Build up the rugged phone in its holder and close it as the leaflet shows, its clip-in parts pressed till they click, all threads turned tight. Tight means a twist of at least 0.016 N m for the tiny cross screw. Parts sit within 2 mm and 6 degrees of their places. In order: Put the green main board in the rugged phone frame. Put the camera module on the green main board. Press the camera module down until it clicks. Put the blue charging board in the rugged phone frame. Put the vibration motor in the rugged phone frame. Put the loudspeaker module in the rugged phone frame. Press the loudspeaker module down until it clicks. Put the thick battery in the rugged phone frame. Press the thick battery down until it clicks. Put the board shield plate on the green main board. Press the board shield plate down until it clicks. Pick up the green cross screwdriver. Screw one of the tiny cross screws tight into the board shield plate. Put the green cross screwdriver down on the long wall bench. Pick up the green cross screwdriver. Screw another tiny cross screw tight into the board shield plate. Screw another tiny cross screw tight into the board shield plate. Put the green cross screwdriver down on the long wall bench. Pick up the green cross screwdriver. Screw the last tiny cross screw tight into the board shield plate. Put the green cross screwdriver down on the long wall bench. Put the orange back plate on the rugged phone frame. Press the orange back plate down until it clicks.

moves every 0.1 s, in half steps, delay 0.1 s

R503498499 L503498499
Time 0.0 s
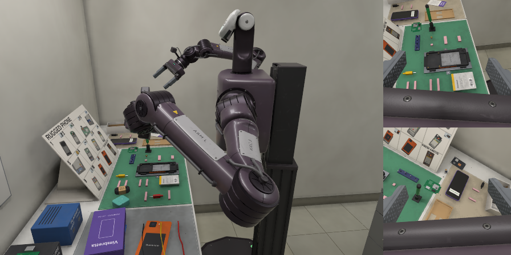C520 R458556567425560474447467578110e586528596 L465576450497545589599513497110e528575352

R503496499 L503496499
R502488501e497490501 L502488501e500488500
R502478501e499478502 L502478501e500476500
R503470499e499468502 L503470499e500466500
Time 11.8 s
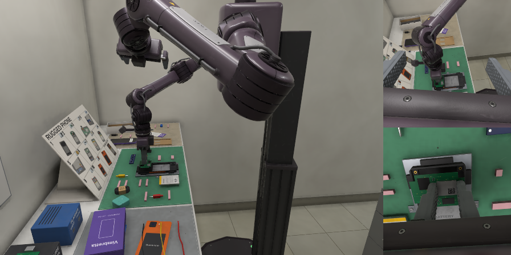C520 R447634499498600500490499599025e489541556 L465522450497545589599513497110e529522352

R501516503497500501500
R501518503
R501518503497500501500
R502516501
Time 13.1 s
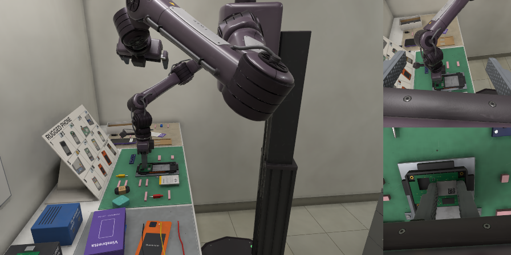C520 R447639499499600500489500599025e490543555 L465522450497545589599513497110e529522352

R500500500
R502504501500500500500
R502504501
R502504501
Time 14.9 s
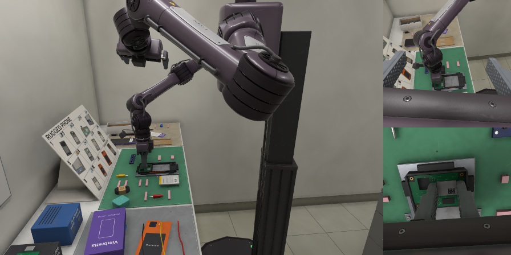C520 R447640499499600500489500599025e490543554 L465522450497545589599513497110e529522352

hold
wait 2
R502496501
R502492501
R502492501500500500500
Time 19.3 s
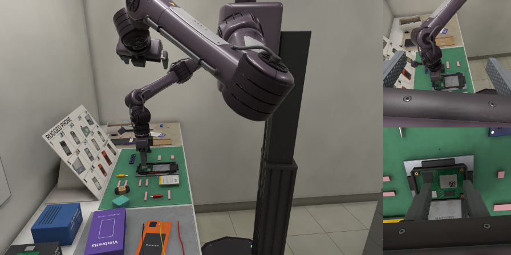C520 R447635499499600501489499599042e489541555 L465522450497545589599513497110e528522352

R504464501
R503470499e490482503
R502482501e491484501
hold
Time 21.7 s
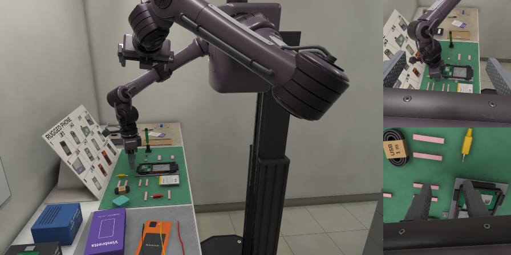C520 R438627478499600500468499595042e465538544 L467522434478545587597513518110e550522353

R489498524497498503500
R477496545496494505500
R465496570493492508500
R458498589492490510500
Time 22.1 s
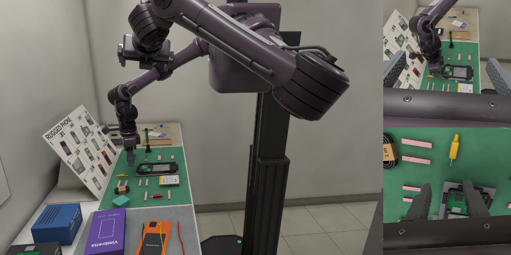C520 R433627487496600497465501593042e466536554 L467522434478545587597513518110e550522353

R458500600491490512500
R462502601489490511500
R466504603489490511500
R467504601491490514500
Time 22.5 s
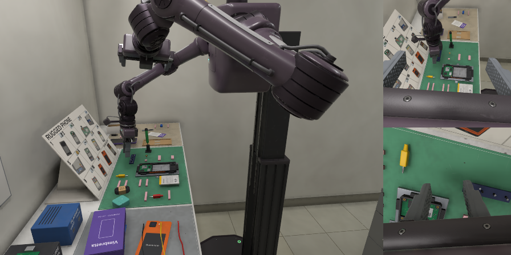C520 R424628510488599490457504590042e473532574 L467522434478545587597513518110e550522353

R466506603490490515500
R464508602490490515500
R460506600492492516500
R455504598491492518500
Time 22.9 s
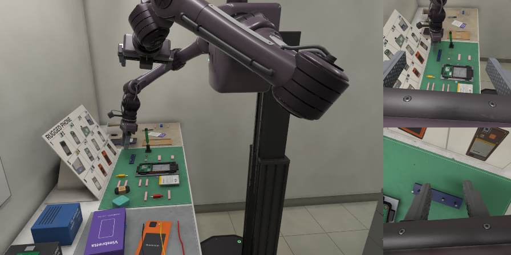C520 R415629532477596482450505586042e482528588 L467522434478545587597513518110e550522353

R446504593491492518500
R436504585493492519500
R425504568495492519500
R425508551495494519500
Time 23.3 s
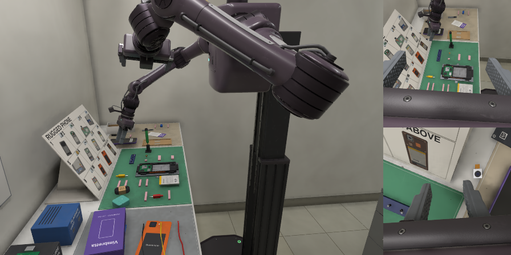C520 R401631551466590475444502583042e485528590 L467522435478545586597513518110e550522353

R449520528495496513500
R479530511
R495522502
hold
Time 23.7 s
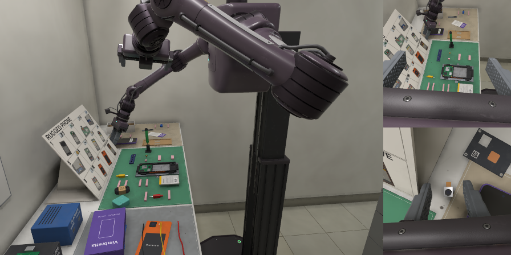C520 R393635555461588472442501582042e482531586 L467522435478545586597513518110e550522353

hold
R504498500
hold
hold
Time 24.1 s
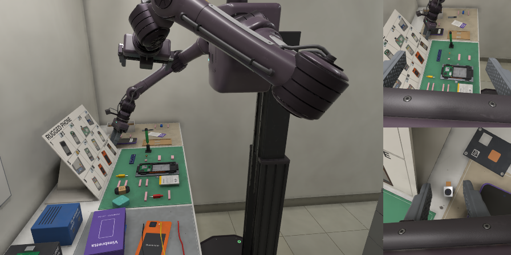C520 R393636555461588472442501582042e482532586 L467522435478545586597513518110e550522353

hold
hold
R503498499
R501498496
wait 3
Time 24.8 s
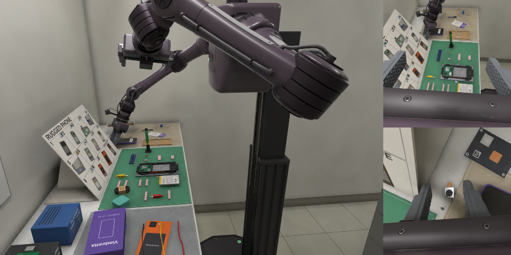C520 R393636554461588472442501582042e482532585 L467522434478545586597513518110e550522353

R502502501504502506495
R502506501508504512488
R502510501511506517500
R502512501512506519482
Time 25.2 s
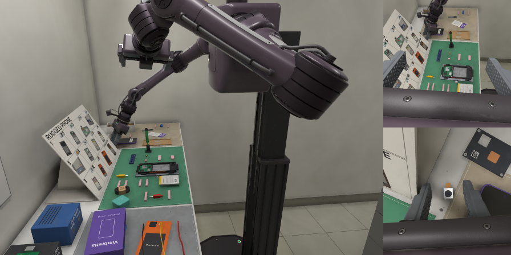C520 R393637554454586478445492583030e484533587 L467522435478545586597513518110e550522353

R502512501512506519500
R502512501509506516500
R502518501505504510500
R502522501
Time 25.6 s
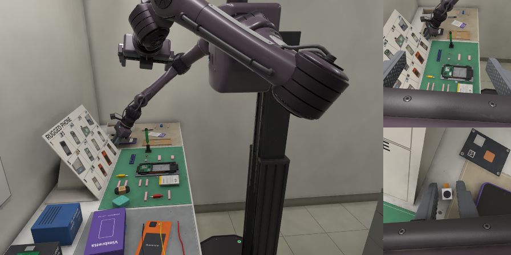C520 R393641554444581486450480584024e487536587 L467522434478545586597513518110e550522353

R502514501502500501500
R502506501502500501497
R502506501
hold
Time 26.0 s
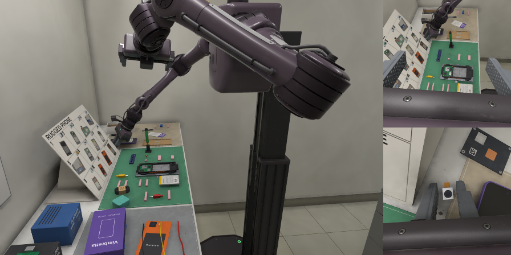C520 R393642554443581486450479584024e486537586 L467522434478545587597513518110e550522353

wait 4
R499504502
R499502502
hold
hold
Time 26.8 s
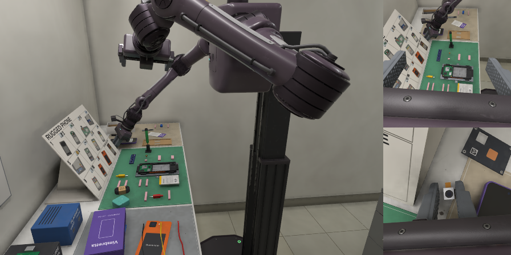C520 R393642554443581486450480584021e486537586 L467522434478545587597513518110e550522353

hold
R499502502500500500497
R499502502500500500496
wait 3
R502502501500500500497
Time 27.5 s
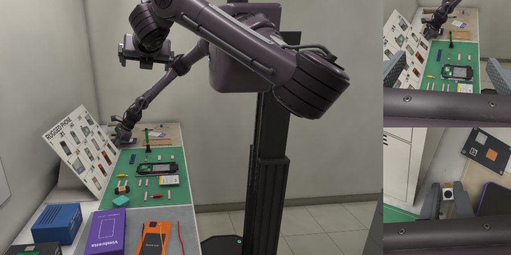C520 R393642554443581486450479584017e486537586 L467522434478545586597513518110e550522353

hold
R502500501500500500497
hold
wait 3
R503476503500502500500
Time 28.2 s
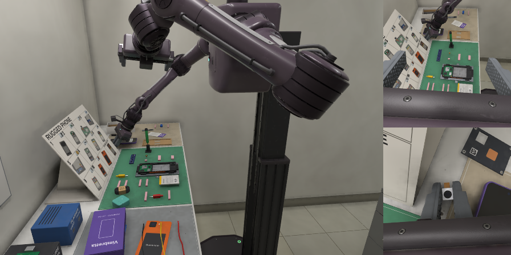C520 R393642554443581486450479584014e486537586 L467522434478545586597513518110e550522353

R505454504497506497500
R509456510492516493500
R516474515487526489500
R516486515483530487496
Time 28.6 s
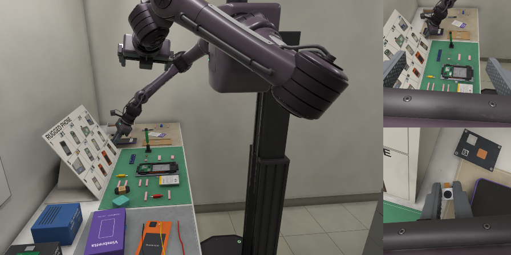C520 R395634556446583488460487590015e489532591 L467522435478545586597513518110e550522353

R518492515481530487508
R518492515481528487500
R518492515483530487500
R518494515483530487508
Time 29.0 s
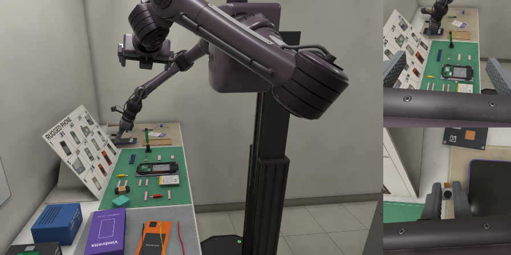C520 R398633560452587488481503598014e491531593 L467522435478545586597513518110e550522353

R518494515484530485500
R514494514486530486500
R511494511488532487500
R510496508488532487500
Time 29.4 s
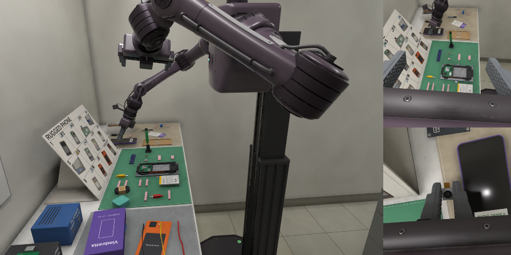C520 R401632563458590489506515599014e492531594 L467522435478545586597513518110e550522353

R509496505490532488500
R509496505490532488500
R507496505490532488500
R506496507490534488500
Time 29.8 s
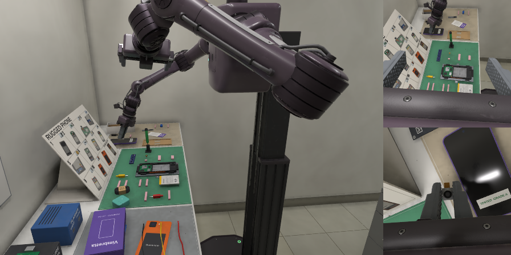C520 R403631564465593491532521592014e491532593 L467522435478545586597513518110e550522353

R506496507492534488500e485500490
R507496505492532488500
R505496504492532488500
R503496503493534489500
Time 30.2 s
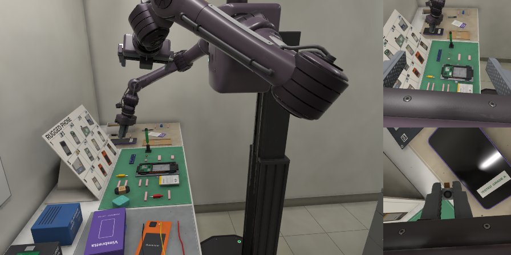C520 R404631565471596492557523579014e489532591 L467522435478545586597513518110e550522353

R502496501495534490500
R504498501496534488500
R504498501496534488500
R502496501495536490500
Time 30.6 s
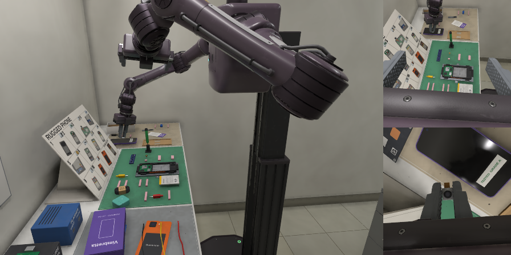C520 R404631566478598496578520560014e485534588 L467522435478545586597513518110e550522353

R502496501495536490500
R502498501498534489500
R502498501498534489500
R503498499500536489500
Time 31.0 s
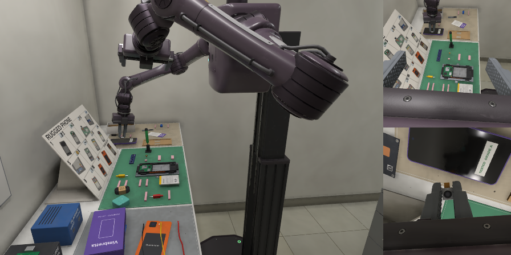C520 R404630566486599498592514536014e482535583 L467522435478545586597513518110e550522353

R502496501502536490500
R503496499502534490500
R503498499500534489500
R503498499499534491500
